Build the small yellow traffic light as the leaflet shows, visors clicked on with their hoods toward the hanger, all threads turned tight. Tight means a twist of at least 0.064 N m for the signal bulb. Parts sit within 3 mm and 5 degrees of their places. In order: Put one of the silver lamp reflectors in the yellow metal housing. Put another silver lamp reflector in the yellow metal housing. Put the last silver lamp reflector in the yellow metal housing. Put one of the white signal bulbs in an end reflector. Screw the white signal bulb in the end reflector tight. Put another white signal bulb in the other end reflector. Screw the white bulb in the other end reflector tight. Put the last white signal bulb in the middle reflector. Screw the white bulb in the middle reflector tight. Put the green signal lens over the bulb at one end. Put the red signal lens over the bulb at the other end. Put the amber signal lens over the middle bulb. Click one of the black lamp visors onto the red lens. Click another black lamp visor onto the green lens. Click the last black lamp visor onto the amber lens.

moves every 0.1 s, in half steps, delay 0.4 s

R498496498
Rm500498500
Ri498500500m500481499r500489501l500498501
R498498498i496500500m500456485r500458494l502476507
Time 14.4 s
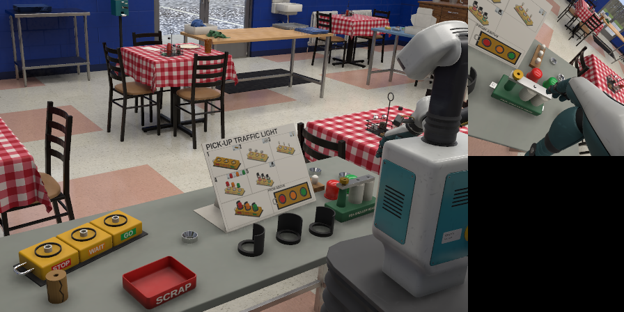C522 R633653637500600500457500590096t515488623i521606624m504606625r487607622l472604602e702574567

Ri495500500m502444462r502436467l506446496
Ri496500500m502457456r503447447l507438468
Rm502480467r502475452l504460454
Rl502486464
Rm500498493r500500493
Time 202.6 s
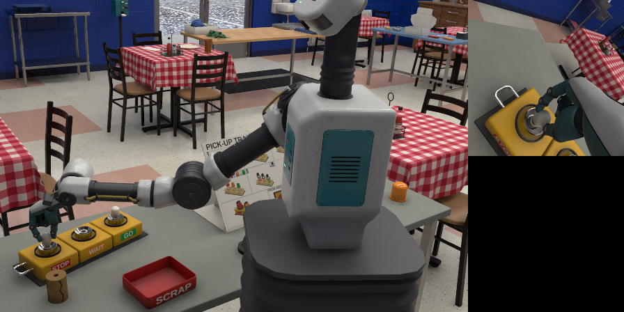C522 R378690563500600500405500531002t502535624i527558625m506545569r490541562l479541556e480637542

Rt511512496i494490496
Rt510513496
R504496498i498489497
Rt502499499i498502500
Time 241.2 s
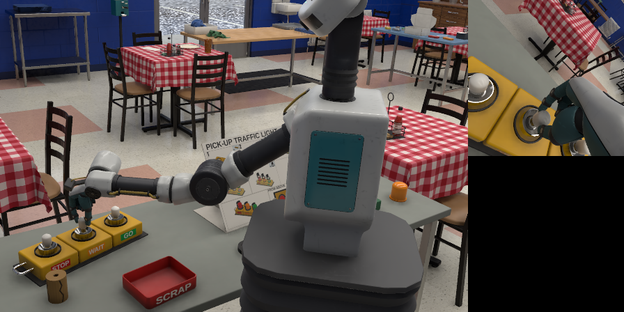C522 R396689586500600500424500565010t511529625i519562626m507545569r490542562l479541556e492636545

Rt501496500i499505500
Rt496497500i504503500
Rt489500500i510500500
Rt484505500i514495500
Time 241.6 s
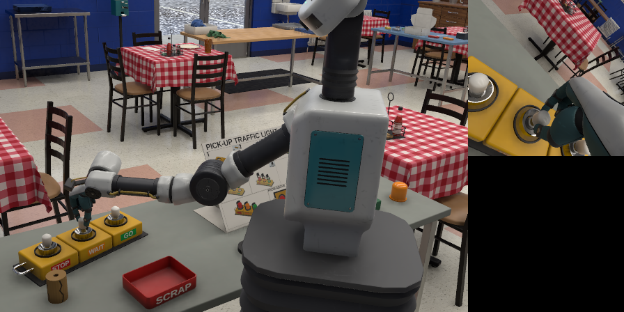C522 R396689586500600500424500565013t516527625i515565626m507545570r490542562l479541556e492636545

Rt485508500i513492500
Rt494509500i506491499
Rt503511499i498489498
Rt510513499i493487497
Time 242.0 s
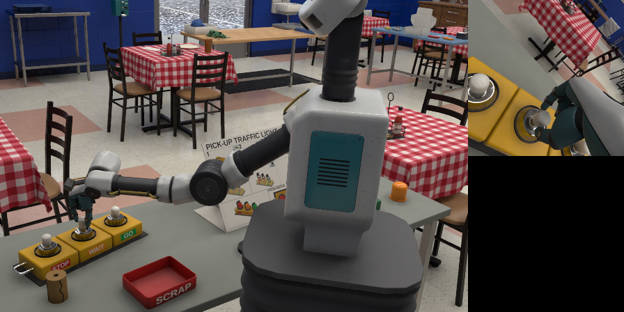C522 R396689586500600500424500565016t509525625i522567626m507545570r490542562l479541556e492636545

Rt512508500i494491498
hold
Rt512508499i495492497
Rt511509498i494492496
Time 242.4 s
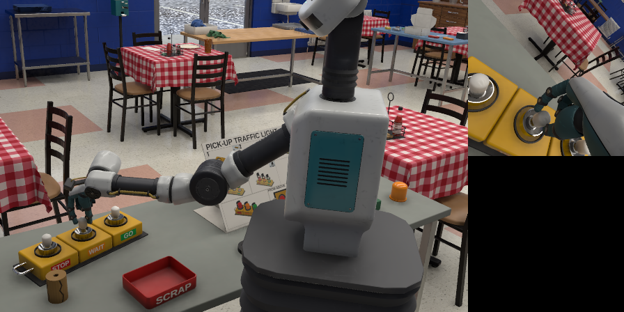C522 R397689586500600500424500565002t501534625i529557625m507545570r490542562l479541556e492636545

Rt512509497i494492496
Rt512510497i493491496
Rt512511496i494490496
Rt511513496i494489496
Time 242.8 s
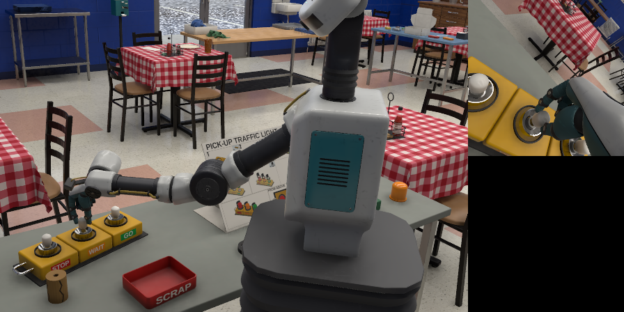C522 R397689586500600500424500565004t504532625i527558626m507545570r490542562l479541556e492636545

Rt509514496
Rt504501500i497501500
Rt502498499i499503500
R502496496t501496500i499505500
